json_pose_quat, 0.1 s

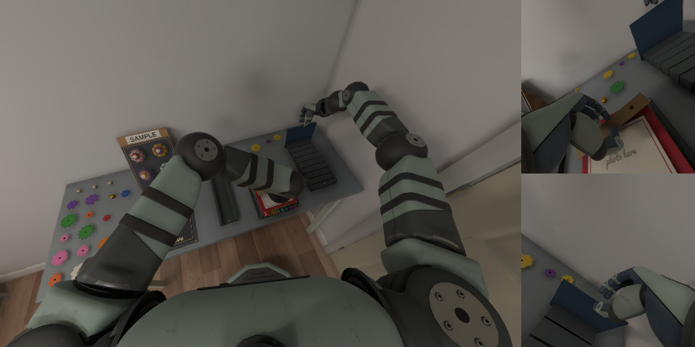R 706 -253 147, 1 21 -98, 99 12 4, 14, tips 13 26 105, 20 52 105, 5 53 105, -8 34 56. L 462 -95 62, 12 -23 -97, -89 -46 0, 8, tips 15 -24 91, 15 -52 91, 5 -37 54, -9 -35 48. Base. Head -6 57. Camera 124 -10 685, 53 -5 -84, -10 -99 0
{"right": {"position": [0.706, -0.253, 0.147], "rotation": [0.067, -0.657, -0.746, -0.083], "gripper": 0.014, "thumb": [0.013, 0.026, 0.105], "index": [0.020, 0.052, 0.105], "middle": [0.005, 0.053, 0.105], "ring": [-0.008, 0.034, 0.056]}, "left": {"position": [0.462, -0.095, 0.062], "rotation": [0.068, 0.846, -0.517, 0.112], "gripper": 0.008, "thumb": [0.015, -0.024, 0.091], "index": [0.015, -0.052, 0.091], "middle": [0.005, -0.037, 0.054], "ring": [-0.009, -0.035, 0.048]}, "base": [0.000, 0.000, 0.000], "head": [-0.101, 1.002]}

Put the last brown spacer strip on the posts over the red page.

{"right": {"position": [0.706, -0.252, 0.146], "gripper": 0.013, "thumb": [0.012, 0.026, 0.105], "middle": [0.005, 0.052, 0.105], "ring": [-0.009, 0.033, 0.055]}, "left": {"position": [0.479, -0.089, 0.064], "rotation": [0.076, 0.817, -0.562, 0.104], "gripper": 0.005, "thumb": [0.015, -0.026, 0.089], "index": [0.015, -0.050, 0.090], "middle": [0.005, -0.037, 0.056], "ring": [-0.009, -0.035, 0.050]}}
